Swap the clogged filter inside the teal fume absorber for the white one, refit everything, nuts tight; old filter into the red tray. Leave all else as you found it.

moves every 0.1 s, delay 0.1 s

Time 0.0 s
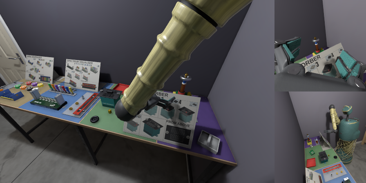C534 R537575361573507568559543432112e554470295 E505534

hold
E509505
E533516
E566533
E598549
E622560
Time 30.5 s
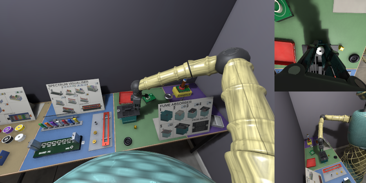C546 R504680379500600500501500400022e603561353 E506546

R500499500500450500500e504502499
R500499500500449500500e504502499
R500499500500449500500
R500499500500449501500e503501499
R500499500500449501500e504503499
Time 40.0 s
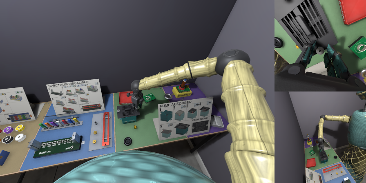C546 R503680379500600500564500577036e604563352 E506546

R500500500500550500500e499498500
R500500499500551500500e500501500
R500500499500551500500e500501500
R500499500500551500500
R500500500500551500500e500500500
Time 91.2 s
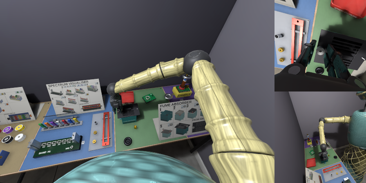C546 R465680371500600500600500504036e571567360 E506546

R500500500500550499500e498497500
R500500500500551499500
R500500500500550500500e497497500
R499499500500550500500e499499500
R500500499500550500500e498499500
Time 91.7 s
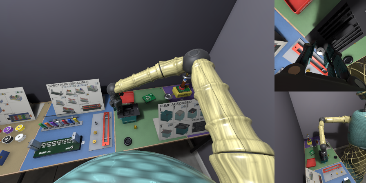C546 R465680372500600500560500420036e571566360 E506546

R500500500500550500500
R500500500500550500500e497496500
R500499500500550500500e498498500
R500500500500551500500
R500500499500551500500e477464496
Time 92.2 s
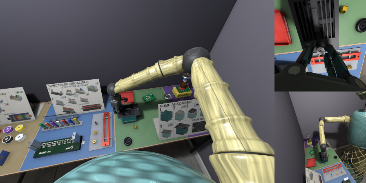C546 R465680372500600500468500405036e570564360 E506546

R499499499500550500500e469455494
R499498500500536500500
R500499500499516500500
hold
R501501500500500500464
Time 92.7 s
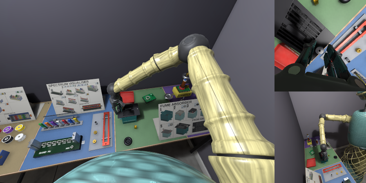C546 R465680372500600500418500443036e561550358 E506546

R499500499
hold
hold
hold
R500499500500486500500
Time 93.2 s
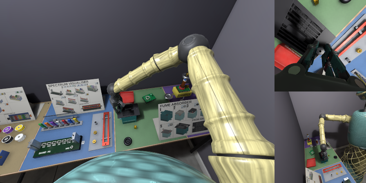C546 R465680371500600500418500442022e560550357 E506546

R500499500500465500500e506506501
R500499500500453500500e508511502
R500499500500450500500
R500499500500450500500e507511502
R499499500500450500500
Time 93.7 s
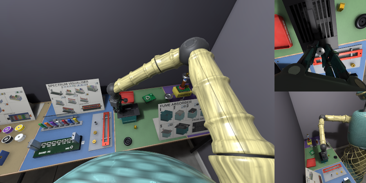C546 R465680371500600500478500402022e563553358 E506546

R500499500500450501500e507508501
R500499500500450501500e507509501
R500499500500450500500e506509501
R499499500500449500500
R499499500500449501500e504507501
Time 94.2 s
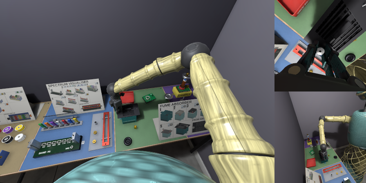C546 R465680371501600500568499427022e566558359 E506546

R499499500500450501500e505509501
R500499500500450501500e504508501
R500499500500450501500e506505500
R499499500500449501500e504504500
R499499500500449501500e505505500
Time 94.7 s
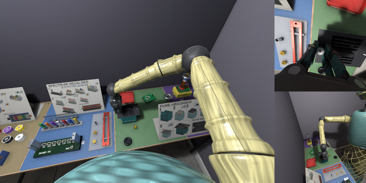C546 R465680371501600500599499515022e568562359 E506546

R499499500500450501500e505505500
R499499500500450501500e505505500
R499499500500450501500e505505500
R500498500500465500500
R500496500500486500500
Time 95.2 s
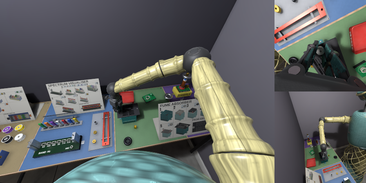C546 R465679371500600500547500589022e570563359 E506546

R499496500500497500500
R500497500
R500498500
hold
hold
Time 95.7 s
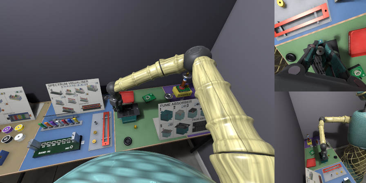C546 R465677372500600500541500591022e570562359 E506546

R500486497500506500500e505492499
R500475491500512500500e506484498
R502481474500518500500e504481497
R503496456499521500500e501488498
R503511451500522500500e497498500
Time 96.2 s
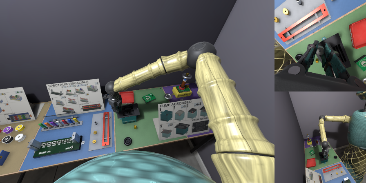C546 R466671363500600501559500580022e572557359 E506546

R503523453499523500500e493508502
R502532457499523500500e488515503
R502537462499522500500e488522504
R502542467499522500500e488529504
R502545474500523500500e487534503
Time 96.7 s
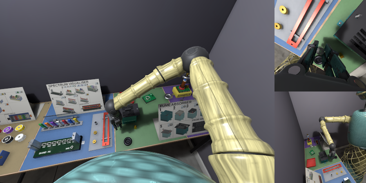C546 R468688340500600500588500548022e568563360 E506546

R501544485500521500500e491536502
R500539494500517500500
R500528499500510500500e496524500
R500517500e499514500
R501508500500501500500e501506500
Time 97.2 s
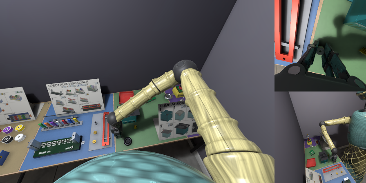C546 R468708334500600500598500520022e563579360 E506546

hold
hold
hold
R500502500500500500520
hold
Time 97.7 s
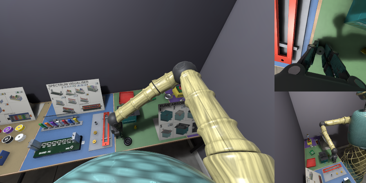C546 R468709334500600500598500519022e563581360 E506546

hold
R500499500
hold
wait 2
R500487500
R501473502501500500500
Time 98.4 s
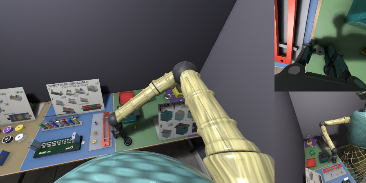C546 R468709334500600500598500519042e563582360 E506546

R503462509503500500500e510472499
R506458516505500501526e518469498
R509458525505500501500e521465497
R512461531505500501500e520466495
R512466534506500501500e521471494
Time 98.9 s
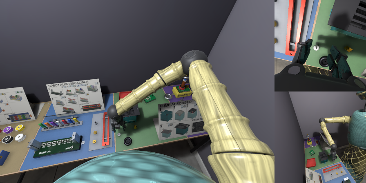C546 R471689341499600506598500519068e570566360 E506546

R513468537506500501500e522473493
R515470539505500500500e521476493
R515473541505500500500e521479493
R515478543506500501500e520484493
R515484542506500501500e517490494
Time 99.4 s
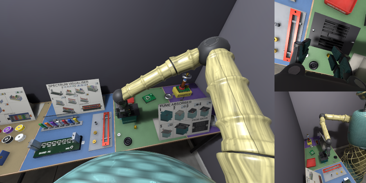C546 R478672362497599516598500519068e582551356 E506546

R513496534505500501500e512498497
R509506524504500501500e507503499
R504507512e502504500
R501504503e499504501
hold
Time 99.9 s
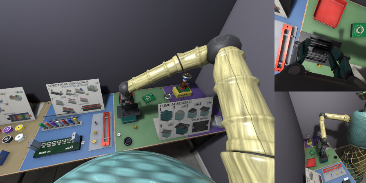C546 R484669378495597524598500520068e588549354 E506546

R500501499
hold
hold
hold
R500512500
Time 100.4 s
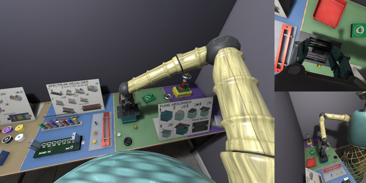C546 R484670378495597524598500520068e588550355 E506546

R500524500e495515504
R500525500e495517504
R500518500e497513503
R500509500e497508502
hold
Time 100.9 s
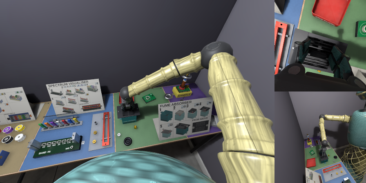C546 R484680378495597524598500520068e586556356 E506546

R500500499
R500501499500500500460
R500500500500500500460
R499500500500500500460
R499500500500500500460
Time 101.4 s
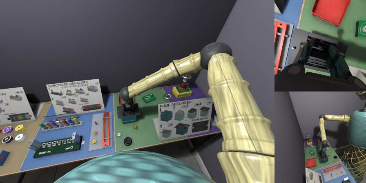C546 R484681378495597524598500520049e586557356 E506546

R500500500500500500490
R500500500500500500490
R500500500500500500490
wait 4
R500494499
R500488499
R500485500e503490497
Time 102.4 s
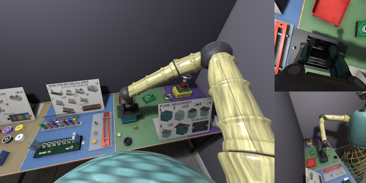C546 R484679378495597524598500520049e586556356 E506546

R500486500e503494498
R500491500
R500496501
R499499500
hold
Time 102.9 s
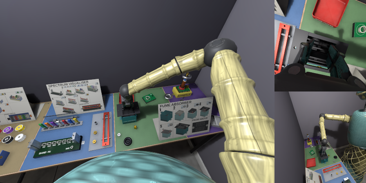C546 R484674378495597524598500520049e587553356 E506546

hold
hold
R510492504500499500500
R521484508
R532482512500498500500e533487488
R541485515500498500500e538492486
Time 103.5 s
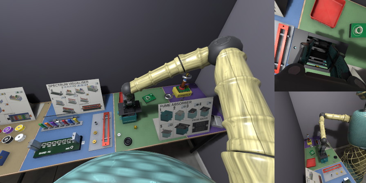C546 R489671380495597524598500520049e592549354 E506546

R546489518500498500500e541492484
R547494519500498500500e540494483
R547502518500498500500e537501484
R546509517500497499500e533506486
R543518516e528511489
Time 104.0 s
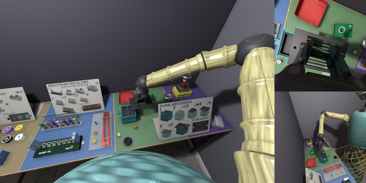C546 R513666390493597524597500525049e614546346 E506546

R538527515500498500500e523517492
R530537512500498500500e515523497
R522542509501498500500e508527501
R514547505501497499500e500528505
R507548502e496531507
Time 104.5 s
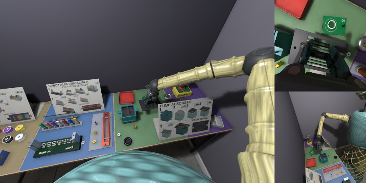C546 R532683398493597523596500529049e624557343 E506546

R502544500500499500500
R500536499
R499525499
R499515499e497512502
R499506500e500507500
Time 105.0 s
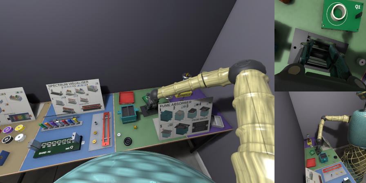C546 R534705399493597523595500531049e621571346 E506546

hold
hold
hold
R499502500500500500519
hold
